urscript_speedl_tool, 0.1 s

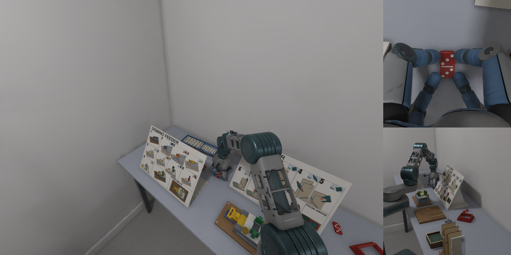R 175 762 566, 0 100 0, -20 0 98, 35, tips 0 -27 157, 28 0 157, 0 27 157, -27 0 156. Base. Camera 777, 0 58 81, 100 0 0

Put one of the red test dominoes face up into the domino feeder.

speedl(in_tool([0.065, -0.075, 0.000, 0.00, 0.00, -0.04]), a=5)
rq_move(223)
set_thumb([0.000, -0.010, 0.003])
set_index([0.000, 0.000, 0.000])
set_middle([0.000, 0.000, 0.000])
set_ring([0.000, 0.000, 0.000])
set_base([0.000, 0.000, 0.00])
